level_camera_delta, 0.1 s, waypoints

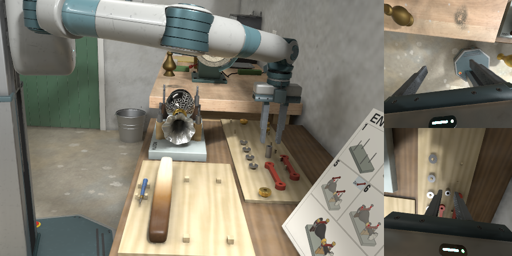R 254 368 1002, 0 100 0, 100 0 2, 35. L -240 159 1628, 0 100 0, 27 0 -96, 128. Base. Camera 1237, 2 33 94, 100 -5 0

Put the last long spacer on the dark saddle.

R500525499500499500495 L500500500 B500500500
